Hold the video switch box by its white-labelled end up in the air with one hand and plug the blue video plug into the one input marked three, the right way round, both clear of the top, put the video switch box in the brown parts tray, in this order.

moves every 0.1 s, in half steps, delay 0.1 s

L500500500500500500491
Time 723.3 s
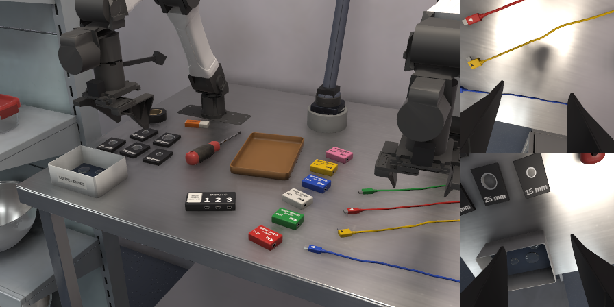C527 R443609502502600501589499454075 L573611432500600501588501453075

R515502484503512495500 L478504493498516506500
R539506459506530487496 L446510484494540513487
R563510429509552479500 L414514475490566522500
R587518404506572473497 L384518470488588530489
R604522396506586468500 L369524467486602536500
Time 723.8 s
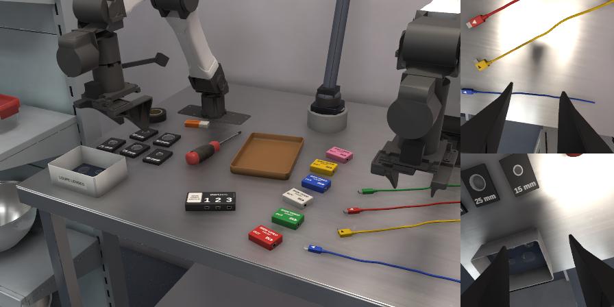C527 R446609496505600501583496445068 L568611431496600500581503441045

R610524393507594464500 L368528469486610536489
R607522391511598462500 L369532470486612536500
R603522390515598459500 L371536471485614538500
R593524398519592460500 L375540471486612536500
R586526408521584461497 L383542474486608536500
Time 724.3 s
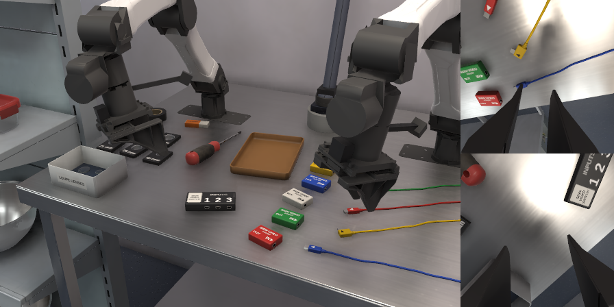C527 R462613478523597497547487413068 L546615428477597501533509406033

R575526422523572465497 L395542477486598532500
R565526433522562469500 L409542481488586530500
R552526443519550474500 L430544490491574525500
R539530454520542477500 L452552500495562518500
R530530465518534480500 L471552500497548515500
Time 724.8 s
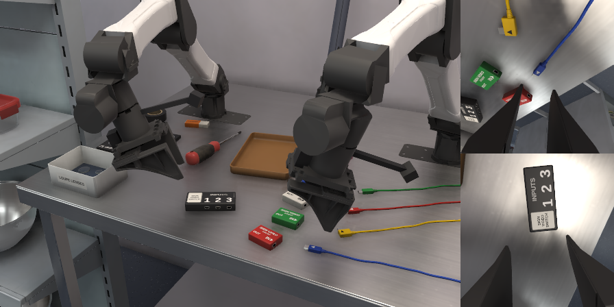C527 R473618466537593497511493401065 L532622425465593510483504402033

R523530472515526484500 L486550496500538512500
R518526480512518489500 L495544497
R514518485508512491500 L498536496
hold
hold
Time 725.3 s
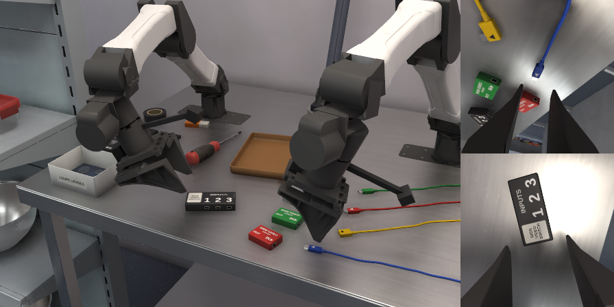C527 R475622463543590499499500400065 L530626425463592515465501406033

R509510494501502496500 L503522499502506501500
R514534500502494494500 L502520501499510504500
R520558506502486494500 L499518502495516508500
R524576511503484492500 L495524508493520510500
R525586514 L489526510492522512500
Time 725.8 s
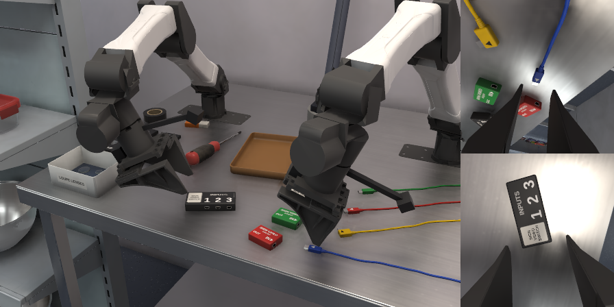C527 R476623463543590499500499400065 L530629425463591516461501408033

R519580508 L486532507493518510500
R512562500499494494500 L485536505495514508500
R506544494 L484530499
R506534494 L485532497
R507530497 L485532497
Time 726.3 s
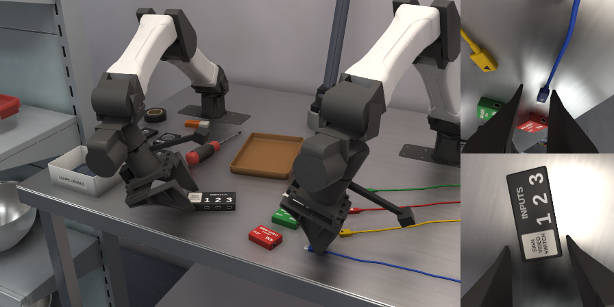C527 R478633465545589503504501400065 L531635427463591518455500411033

hold
R507522500
R509520501501498496460 L485530497498506506467
R508520503502498497460
R508518503503498495460
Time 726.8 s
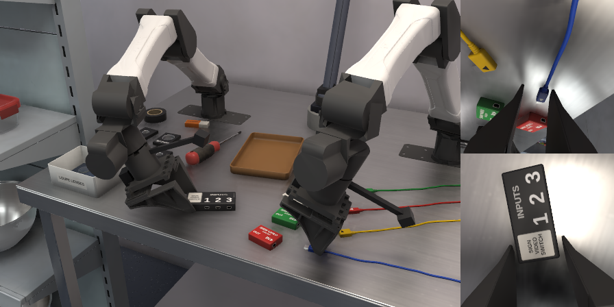C527 R478634464544590501504499400056 L531635427463591518455499411031

R508518503503498495490 L495530511
R508518503503498495490
R508518503503498495490
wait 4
R508474503495490504500 L502488523501502498500
R508430505488478514500 L508448536497504498500
R515394514481462526500 L504420567485508505500
R523364527473446537500 L499396600473514511500
R537354553471434541500 L493390627462518518500
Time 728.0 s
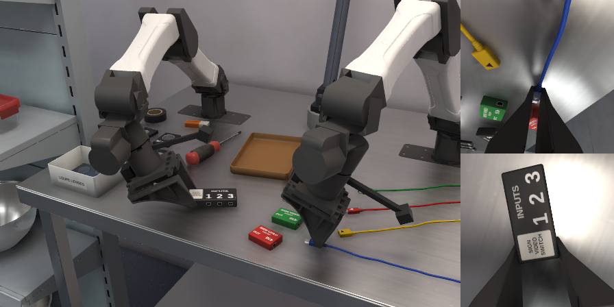C527 R478632464542591503510499400043 L530633428462591516454496411010

R547362578473426545500 L485400640455520525500
R552388592477424547500 L481426643452520526500
R554420600478426548500 L483450644455516525500
R547450593482432546500 L479464634457514522500
R539468580483440541500 L477470623459510523500
